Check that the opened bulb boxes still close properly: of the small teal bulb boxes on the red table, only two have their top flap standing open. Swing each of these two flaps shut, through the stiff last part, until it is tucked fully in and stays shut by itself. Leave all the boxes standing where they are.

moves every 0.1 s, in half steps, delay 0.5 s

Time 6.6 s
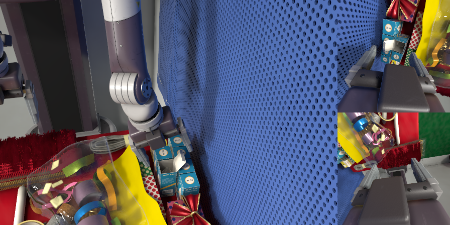C545 R424638377500600499402500480094e404523406 L508665380534594507408535482094e479554411

L498504496504500481492
L494500495505500476500
L492500494505500474495
L492500494505500474500
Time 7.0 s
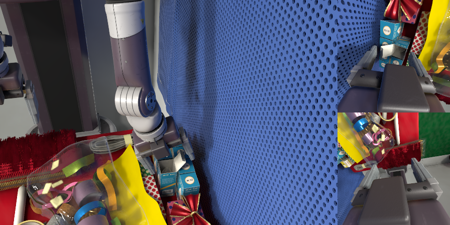C545 R425638377500600499402500480094e404523406 L510673380536593507409536482078e480561410

L489502494505500474494
L489506494503500482500
L488510493502502491487
L489512494
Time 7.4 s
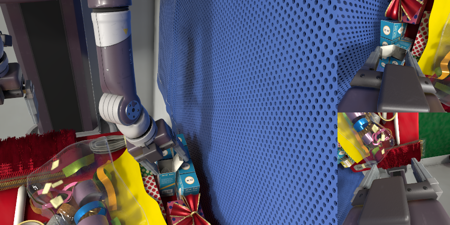C545 R424638377500600499402500480094e404523406 L509673380549587510415550484065e475566410

L489510494501500498488
L489508494
L489508494500500500490
L492514497
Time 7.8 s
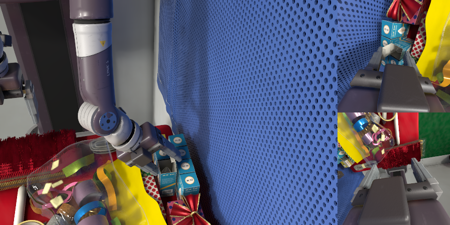C545 R424638377500600499402500480094e404523406 L507673379561578512423562485047e469572409

L495518496
L498518496
L499514494
hold
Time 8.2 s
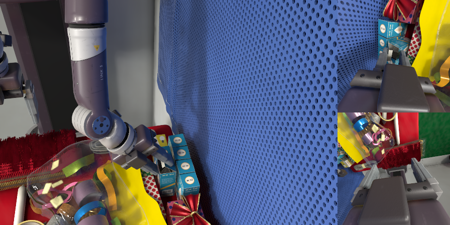C545 R424638377500600499402500480094e404523406 L505674379562577512424563485024e467574409

L500508497
hold
hold
L504492498499500504500
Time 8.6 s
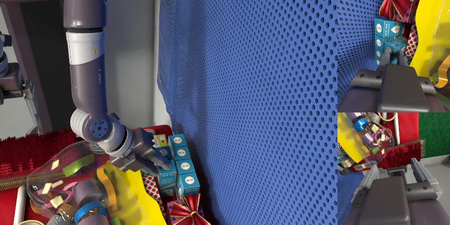C545 R424638377500600499402500480094e404523406 L504677379562577512424563485025e466576409

L507476498499500512515
L511460498497500518500
L512450501495500524540
L506436499495500531530
L498428496496498532528
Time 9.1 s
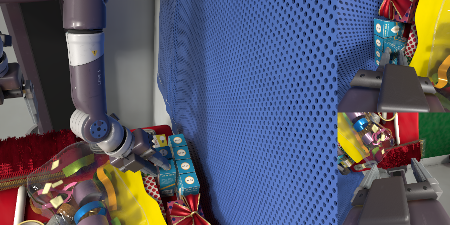C545 R424638377500600499402500480094e404524406 L504677379562577512424563485024e466577409

L483426492496498529500
L473430490497500525500
L472444491499500519500
L479460492499498512500
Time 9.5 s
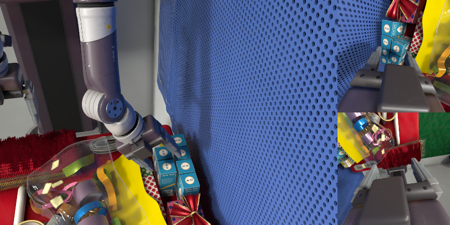C545 R424638377500600499402500480094e404524406 L506667379551586509416551484070e470564410

L488478493500498507500
hold
hold
hold
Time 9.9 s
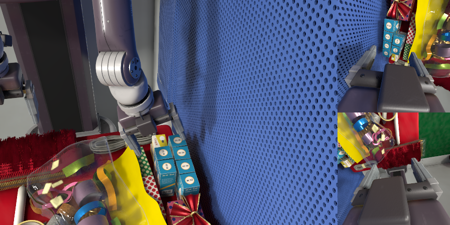C545 R424638377500600499402500480094e404524406 L502651378533594506407533483094e475544413

hold
hold
hold
hold
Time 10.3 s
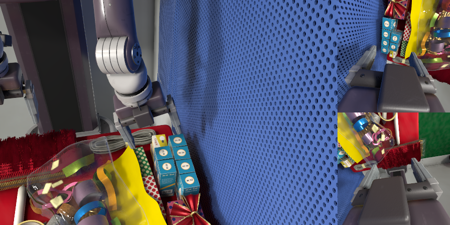C545 R424638377500600499402500480094e404524406 L500647378528596505406529482094e475538414

hold
hold
hold
hold
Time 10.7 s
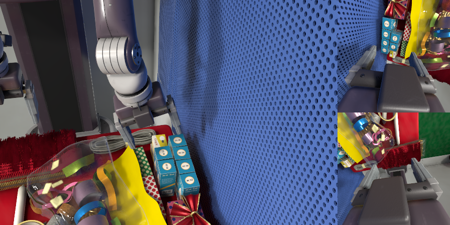C545 R424638377500600499402500480094e404523406 L500647378528596506406529482094e475538414

hold
hold
hold
hold
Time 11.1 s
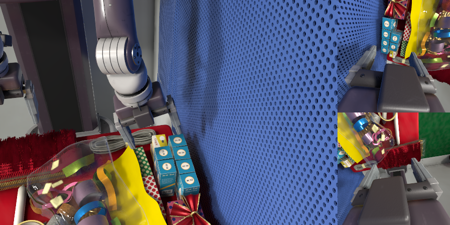C545 R424638377500600499402500480094e404523406 L500647378528596506406529482094e475538414

done
